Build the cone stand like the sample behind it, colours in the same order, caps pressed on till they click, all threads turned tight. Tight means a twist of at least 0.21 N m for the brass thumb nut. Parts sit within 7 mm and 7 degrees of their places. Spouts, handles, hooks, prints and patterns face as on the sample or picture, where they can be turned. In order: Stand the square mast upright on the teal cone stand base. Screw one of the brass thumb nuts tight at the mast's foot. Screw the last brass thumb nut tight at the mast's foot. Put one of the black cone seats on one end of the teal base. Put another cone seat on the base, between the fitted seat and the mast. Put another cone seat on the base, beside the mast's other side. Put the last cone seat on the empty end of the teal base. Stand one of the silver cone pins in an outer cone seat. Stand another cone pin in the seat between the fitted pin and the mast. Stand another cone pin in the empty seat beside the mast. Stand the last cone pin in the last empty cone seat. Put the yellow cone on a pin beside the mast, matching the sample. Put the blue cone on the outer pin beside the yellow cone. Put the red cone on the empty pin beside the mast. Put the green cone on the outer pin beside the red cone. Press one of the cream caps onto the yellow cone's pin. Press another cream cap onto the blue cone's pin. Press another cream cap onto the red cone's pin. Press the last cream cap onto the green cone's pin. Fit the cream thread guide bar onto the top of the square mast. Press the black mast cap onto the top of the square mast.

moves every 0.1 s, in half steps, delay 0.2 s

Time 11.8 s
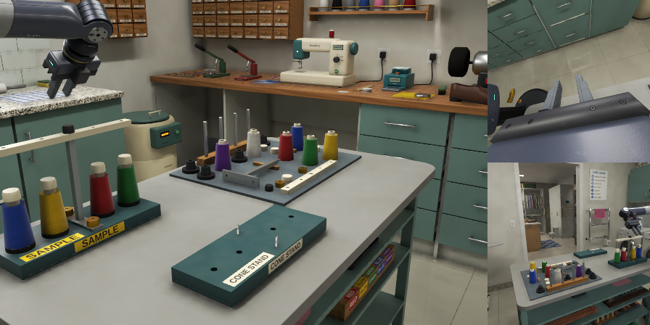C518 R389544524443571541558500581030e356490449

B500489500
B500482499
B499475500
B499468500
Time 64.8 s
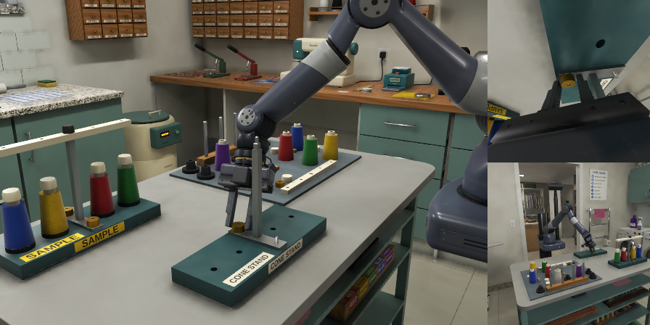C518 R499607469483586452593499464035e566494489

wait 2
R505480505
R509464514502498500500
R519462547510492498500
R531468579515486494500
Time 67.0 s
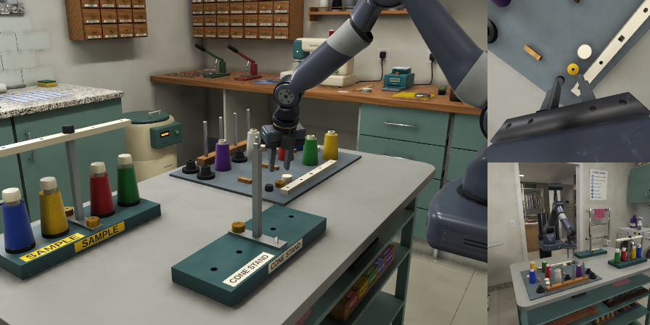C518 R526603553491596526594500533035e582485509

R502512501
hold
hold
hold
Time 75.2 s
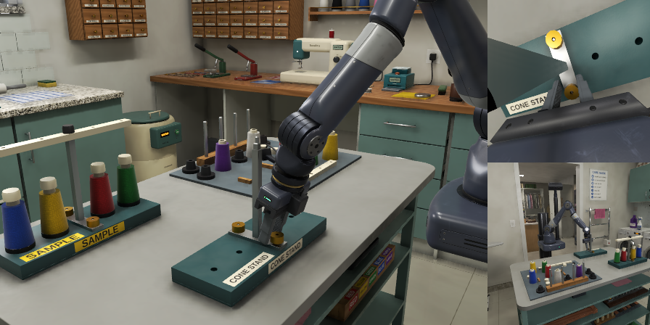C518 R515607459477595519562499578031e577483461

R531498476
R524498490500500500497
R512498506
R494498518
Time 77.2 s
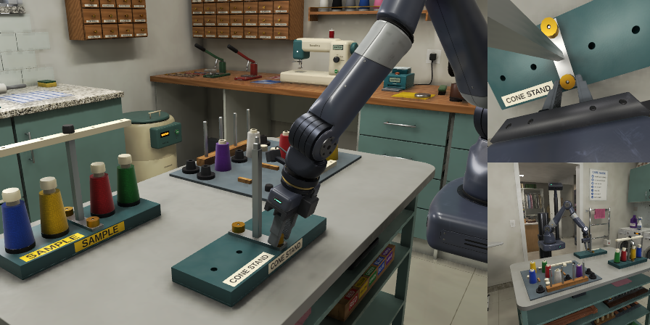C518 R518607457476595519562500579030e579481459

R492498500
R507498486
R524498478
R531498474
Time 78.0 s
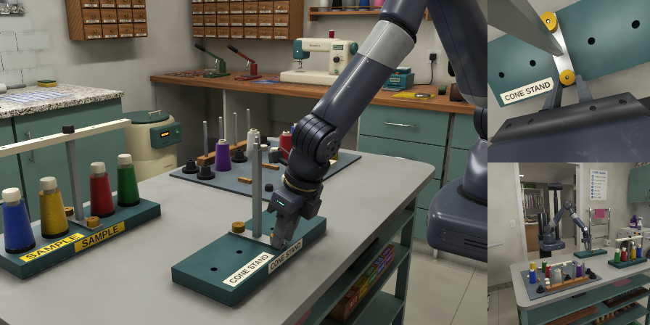C518 R521607454477595520562499578029e579481458

R479500523
R473500527
R473500527
R481500515
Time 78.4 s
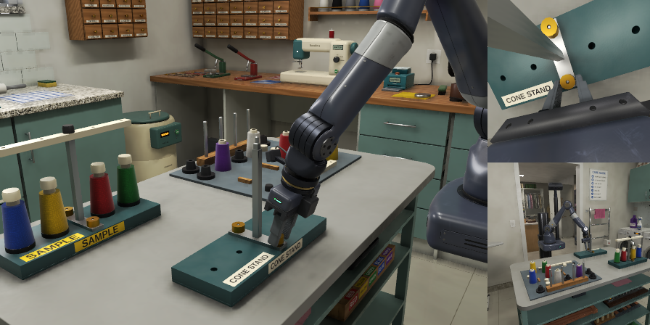C518 R517607458476595519562500579029e578482460

R492500500
R509498486
R524498480
R531498474
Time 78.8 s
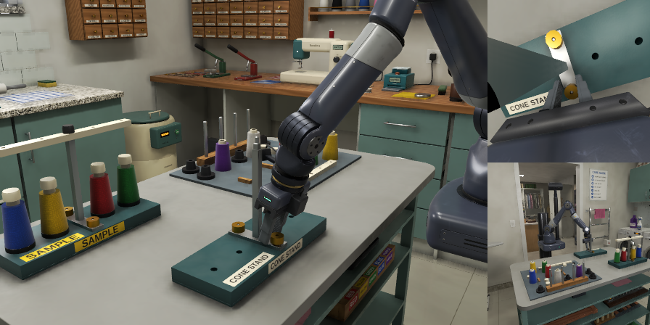C518 R515607459477595519562499578029e577483461

R531498474
R524498486
R513498503
R494498518
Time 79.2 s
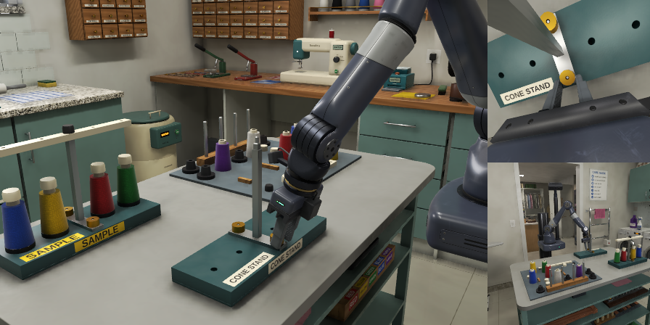C518 R521607454477595520562499578029e579482458

R479498523
R472498529
R473498527
R481500515
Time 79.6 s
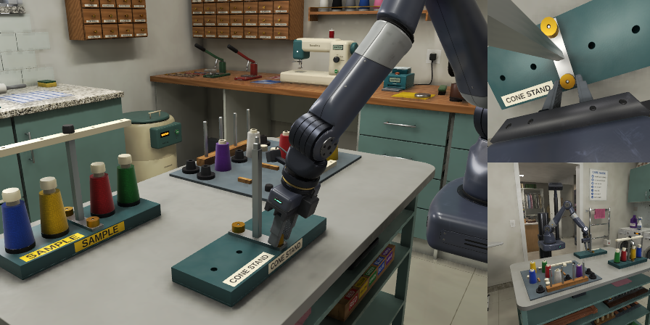C518 R517607458476595519562500579030e578482460

R492500500
R509498486
R524498478
R531498474
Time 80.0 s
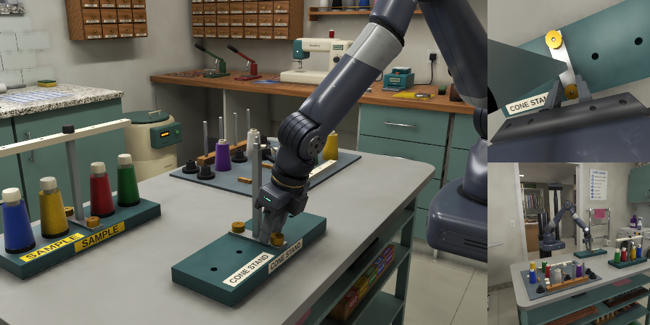C518 R515607458477595520562499578029e577483460

R531498474
R524498486
R513498501
R496498517
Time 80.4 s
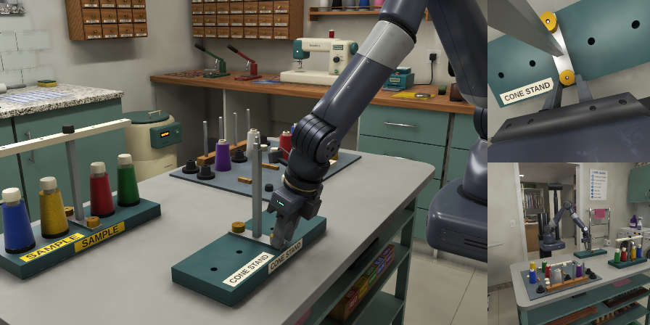C518 R521607454477595520562499578029e579481458

R479498523
R472498529
R473498527
R481498515
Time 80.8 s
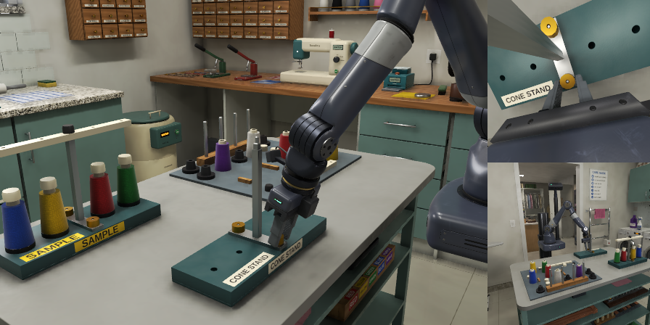C518 R518607457476595519562500579029e579481459

R490500500
R507500486
R526498478
R533498474
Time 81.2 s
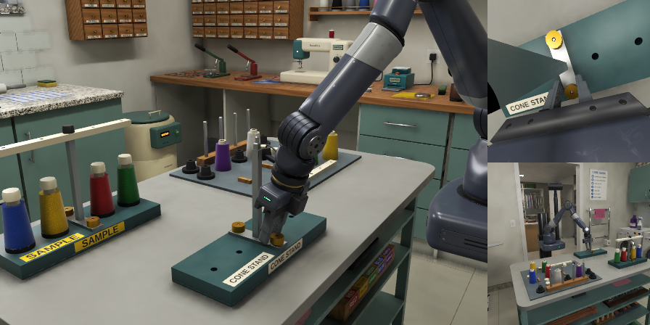C518 R514607459477595519562499578029e577483461

R531498474
R519498483
hold
hold
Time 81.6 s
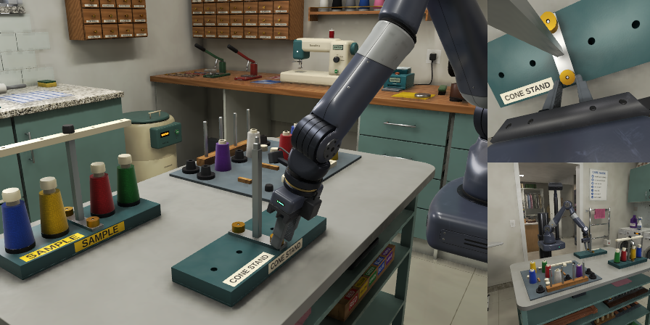C518 R521607454477595520562499578029e579481458

hold
R505498503
R506498509
R494498518
R479498523
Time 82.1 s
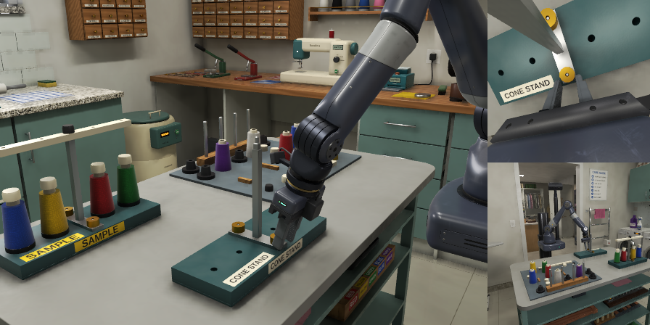C518 R521607454477595520562499578029e580481458

R472500529
R473500527
R483500514
R492500500
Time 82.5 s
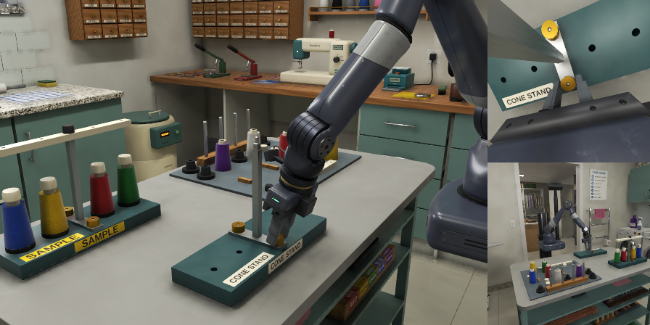C518 R517607458476595519562500579029e578482460

R509498486
R524498478
R531498474
R531498474
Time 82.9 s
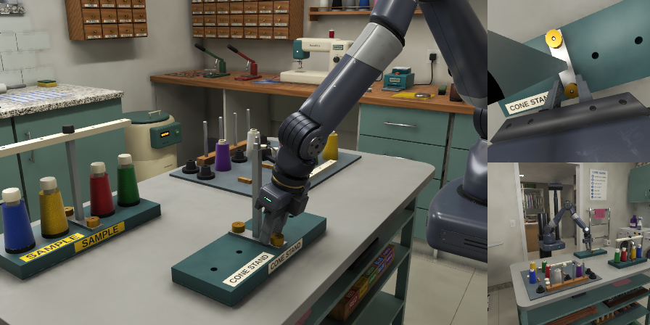C518 R515607458477595520562499578029e577483460

R524498486
R513498503
R496498517
R479498523
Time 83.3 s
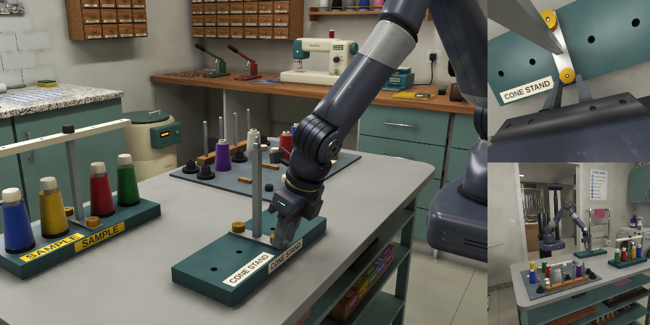C518 R521607454476595520562499578029e580481458

R472500529
R473500527
R481500515
R492500500
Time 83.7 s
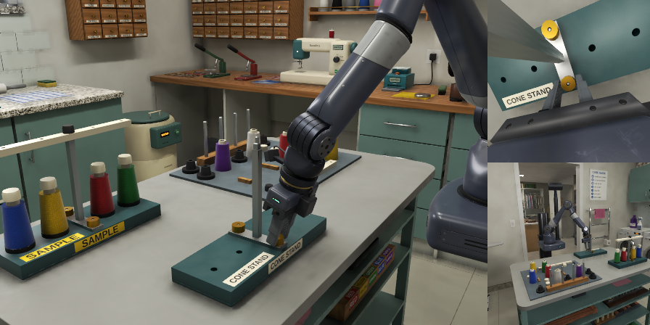C518 R516607458476595519562500579029e577482461

R509498486
R524498480
R531498474
R531498474
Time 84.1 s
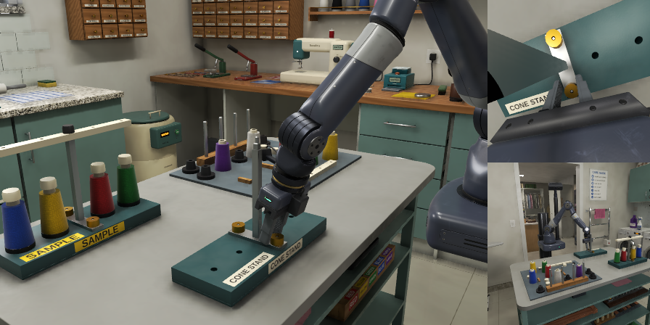C518 R515607458477595520562499578029e577483460

R522498489
R511498504
R496498517
R479498523
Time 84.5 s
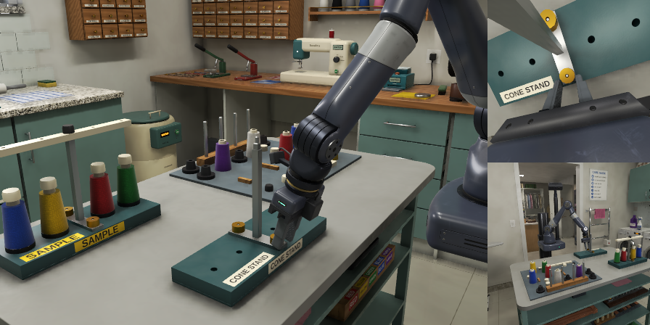C518 R521607454476595520562499579029e580481458

R472498529
R473500527
R480500513
R490500500
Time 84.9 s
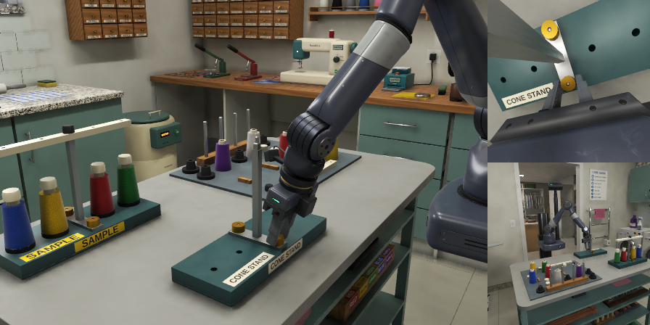C518 R517607458476595519562500579029e578482460

R507498488
R524498480
R534498471
R533498474
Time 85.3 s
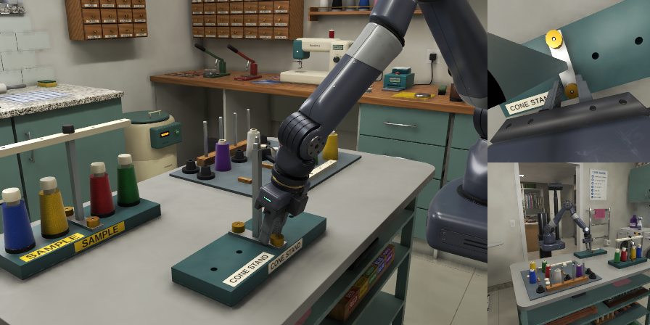C518 R515607459477595520562499578029e577483461

R525498486
R513498503
R494498518
R479498523
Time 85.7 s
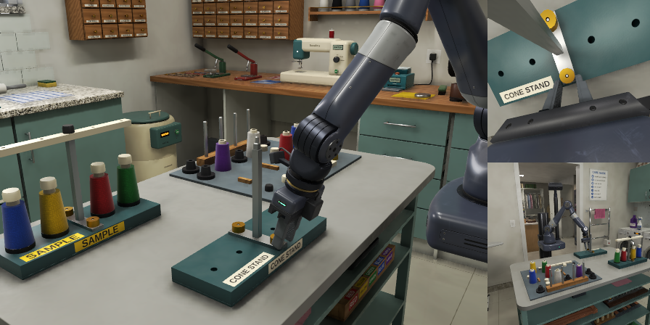C518 R521607454476595520562499579029e580481458

R470500530
R471500527
R479500515
R490500500
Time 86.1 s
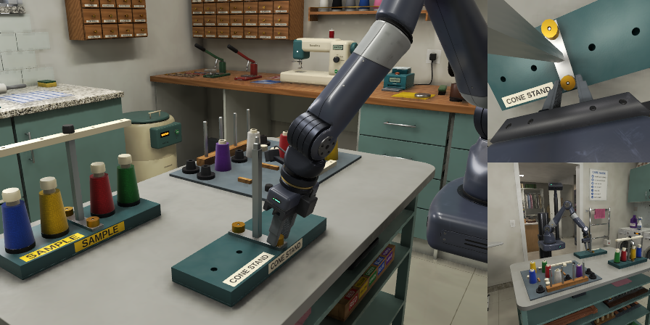C518 R517607458477595519562500579029e577482461

R509498486
R526498480
R534498471
R533498474
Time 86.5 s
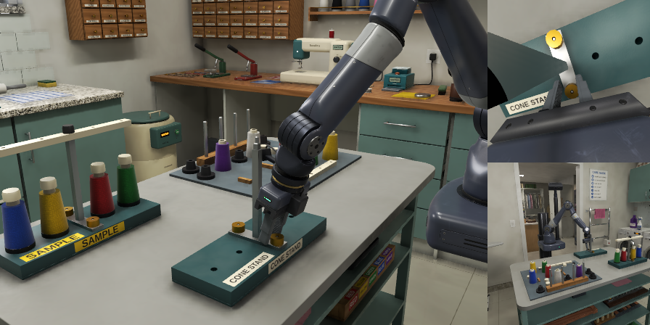C518 R515607459477595520562499579030e577483461

R524498488
R513498503
R494498518
R479498523
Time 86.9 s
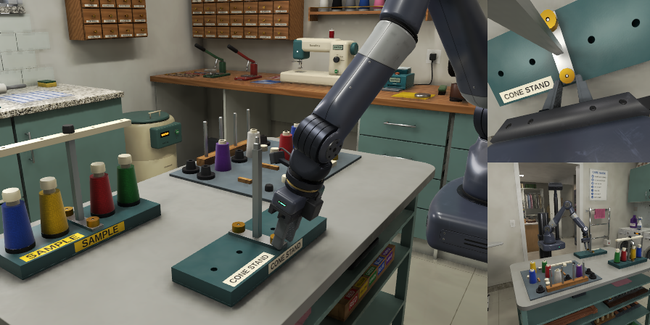C518 R521607454476595520562499579029e580481458

R470500530
R470500530
R479500515
R492500500
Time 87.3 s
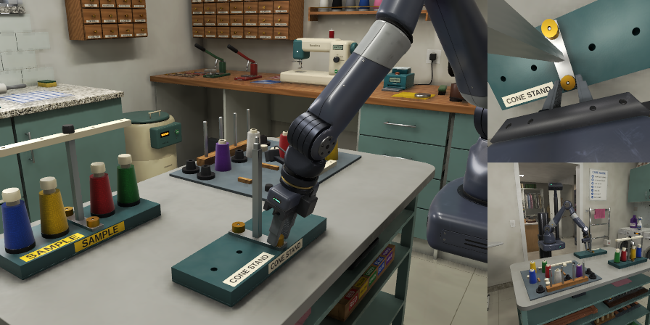C518 R517607457476595519562500579029e578482460

R509498486
R524498480
R534498471
R533498474
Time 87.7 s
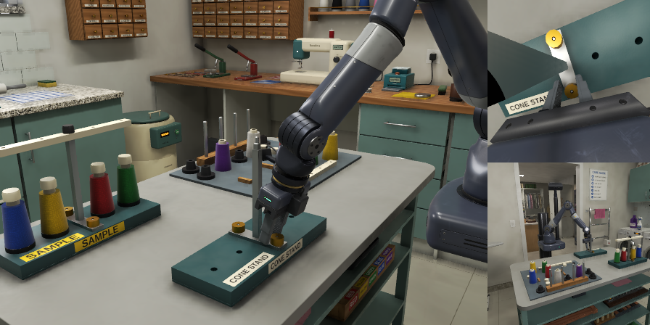C518 R515607459477595520562499579030e577483461

R524498488
R513498503
R495498515
R480498521
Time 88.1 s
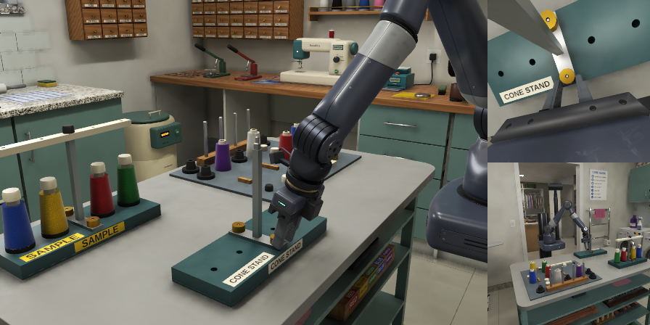C518 R521607454476595520562499579029e580481458

R480500519
R492500508
hold
R500498500
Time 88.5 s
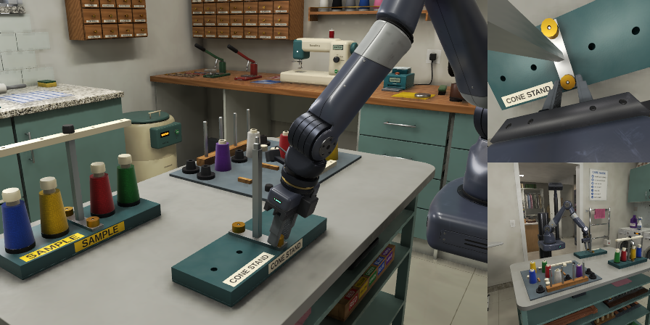C518 R518607457477595519562499579029e579482460

hold
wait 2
R500500502500500500471
hold
hold
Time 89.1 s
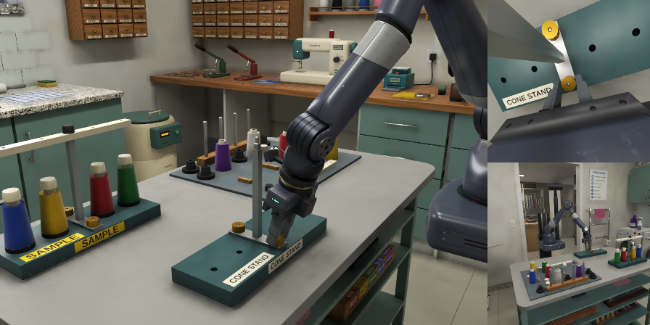C518 R518607457477595520562499578029e578482460

hold
R502498501500504500500
R502498500500512500500
R502498500500524500500
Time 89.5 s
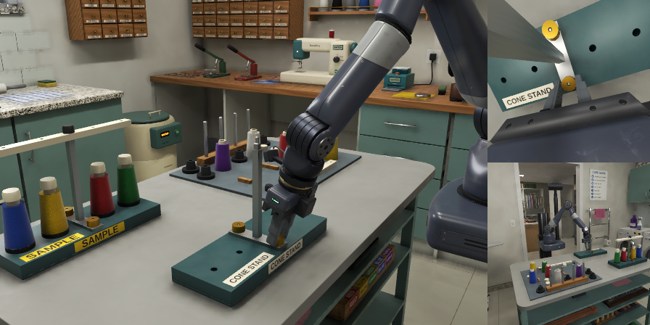C518 R518607457477595520562499578026e578482460

R502498500500534500500
R502500501500540500500
R502500501500542500500
R502500501500542500500
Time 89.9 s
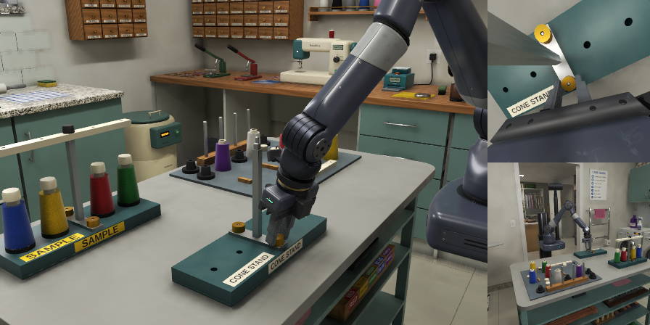C518 R518607457481595524575499566026e578483459

R502500500500542502500
R502500500500542502500
R502500501498540500500
R502498501498534500500
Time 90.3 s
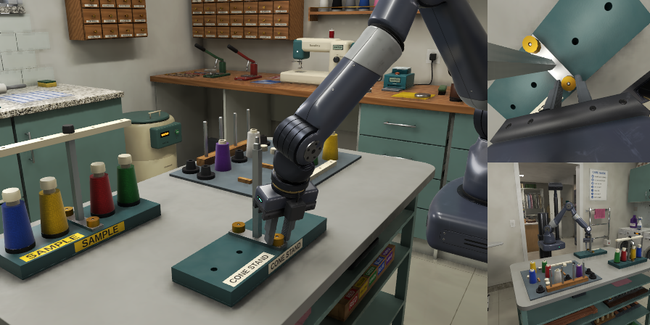C518 R518607457488595529592499540027e576485457

R502498501500526500500
R502500501500516500500
hold
hold
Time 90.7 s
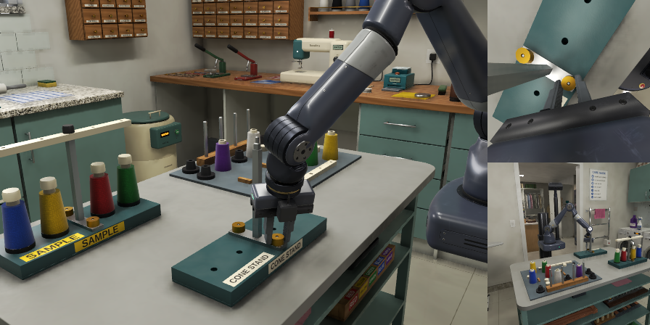C518 R518607457495595531598499519026e574487456

hold
R502500501500510500500
R502500501500520500500
R504500501500530500500
R504500501500534500500
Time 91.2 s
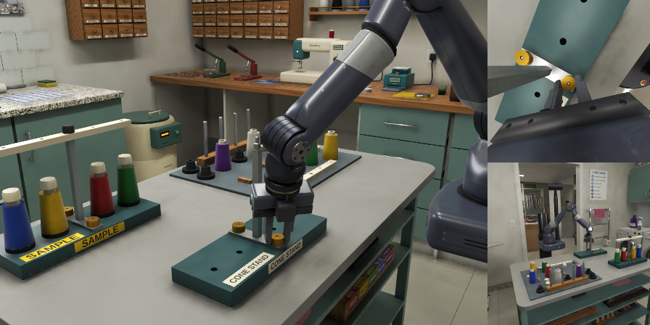C518 R518607457496595531599499514026e574487456

R505500503500530500500
R503500503500520500500
R504500501500512500500
hold
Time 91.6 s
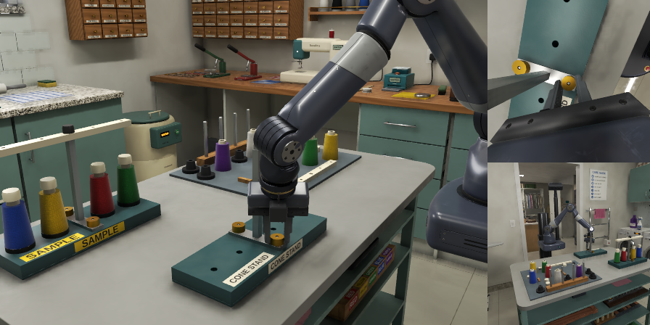C518 R518607457502595531600499494027e572489456

hold
R502500501500502500510
R502500501500502500508
R502500501
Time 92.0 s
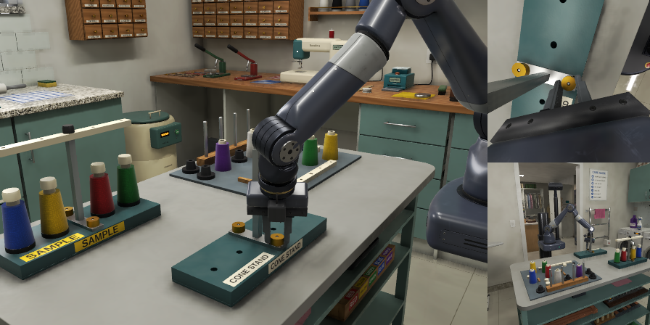C518 R518607457503595531600500491027e572489456

hold
hold
hold
R502476501
R502452501500500500514
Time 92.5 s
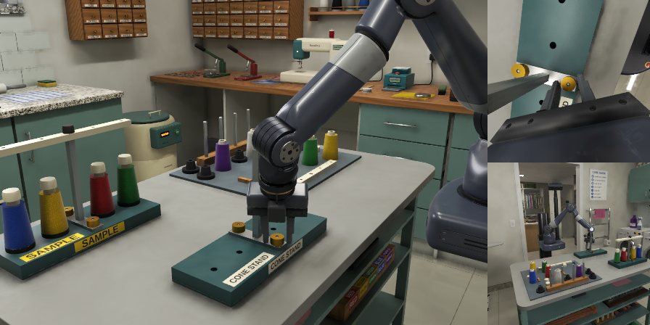C518 R519607457504595531599500490035e572489456

R502420501
R502394500
R504382501
R505382505
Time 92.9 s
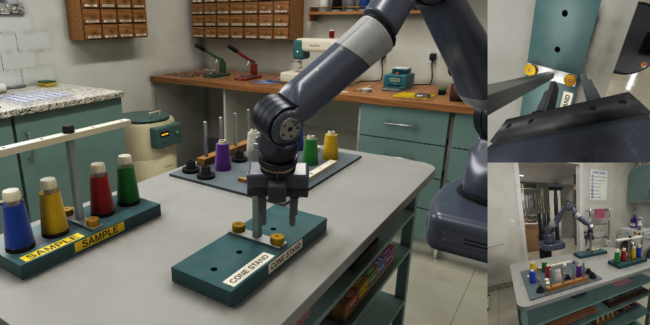C518 R519591457503595531599500490049e579481459

R515384521502498500500
R530396542502494500500
R544412568502492500500
R551436587504490499500
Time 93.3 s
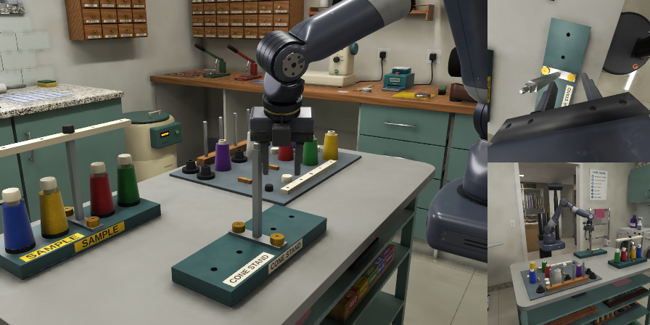C518 R521569460503595532600500491049e588474462

R552454601506488499500
R549470606506488499500
R544482611506486501500
R541490616506486501500
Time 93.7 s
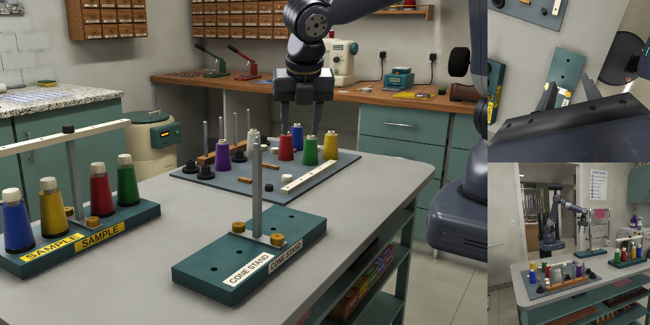C518 R532556479501594534600499499049e604464471

R533496617508486500500
R524498622508484500500
R511498619506482501500
R501498621509482502500
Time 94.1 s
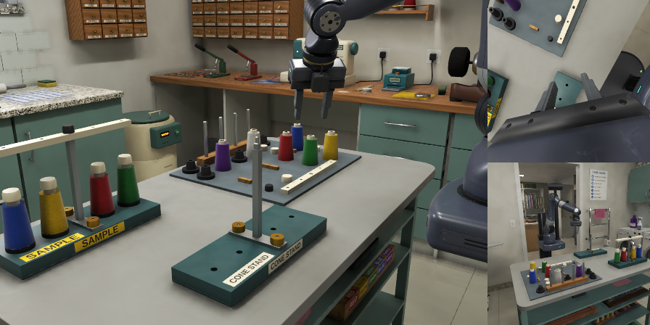C518 R540554507496592538599499512049e617460479

R486498618509482502500
R469498616509482502500
R452498610509482502500
R436500603507482503500
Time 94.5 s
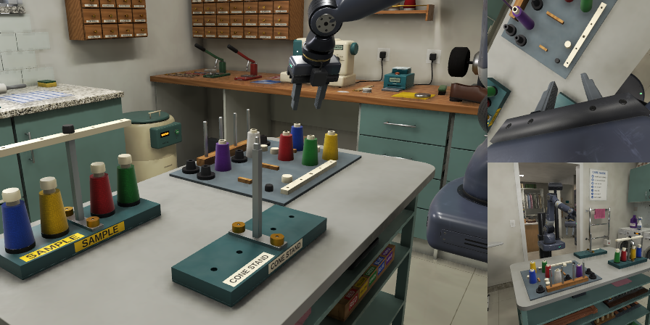C518 R539554530490590542597499524049e617461483

R422500596507482503500
R412500588507484504500
R405498577507484504500
R397500571507482504500
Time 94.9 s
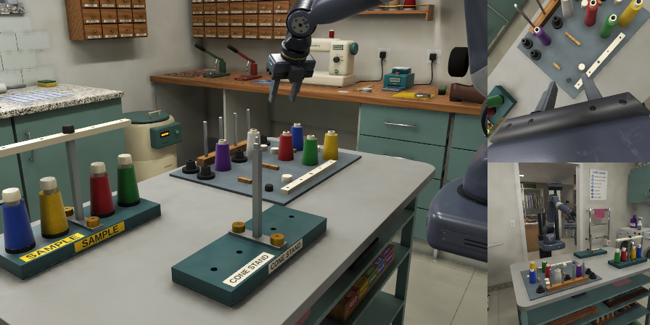C518 R525554552484588544593499537049e605465492

R391506562507484504500
R388512557507486504500
R388522549505486505500
R389534542505486505500
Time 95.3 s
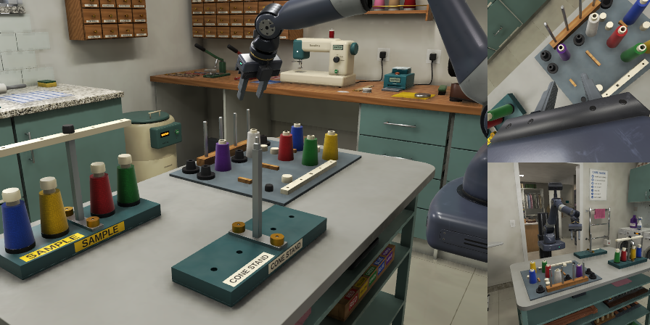C518 R502554568476586546588499548049e590476502

R397552534505488505500
R407572526503490503500
R435592513501492504500
R460610505
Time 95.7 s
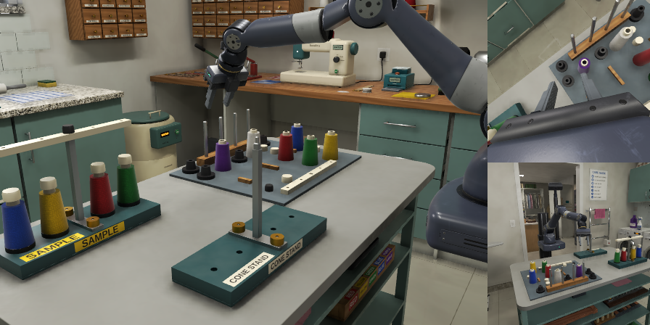C518 R480564577470584546583499556049e573494511

R481614498
R493614497
R500596498
R501578498
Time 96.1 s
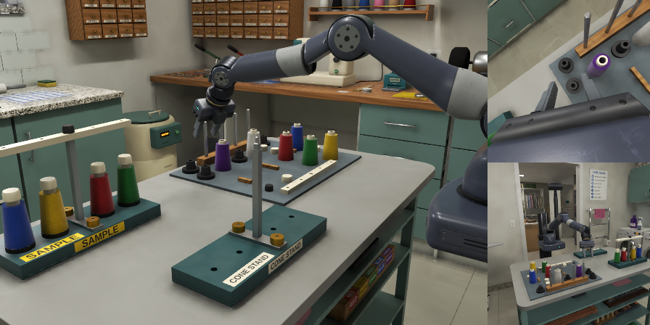C518 R472587579468583545582500558049e563512515

R501552498
R501534498
R502514500
hold
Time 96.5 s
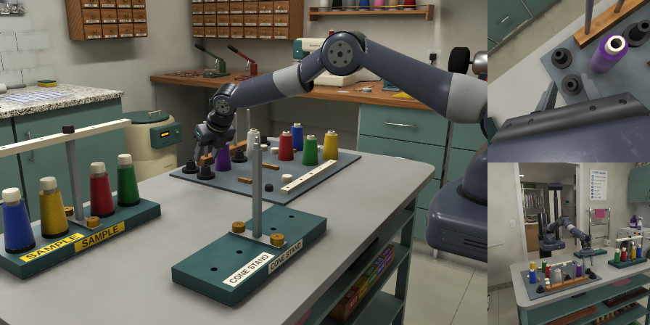C518 R472603579468583545582500558049e560521517

hold
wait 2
R502508500502498500500
R502520500502496500500
R502528500500496500500
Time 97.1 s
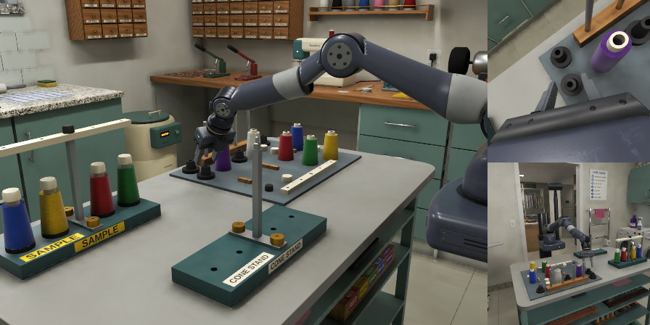C518 R472604579468583546582500558049e560521517

R500530502
R502526501
R502514500
R502504500
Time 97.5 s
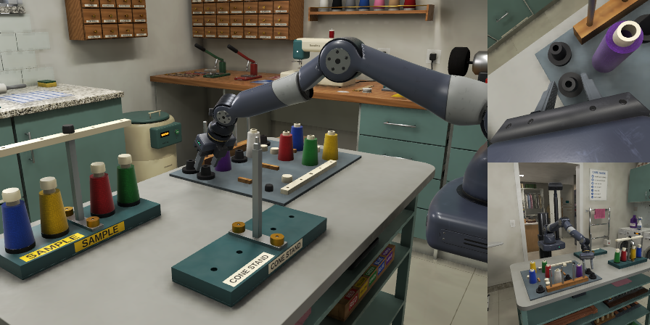C518 R472610579467583545580499560049e559525517

hold
hold
R502498500500500500460
R502498500500500500460
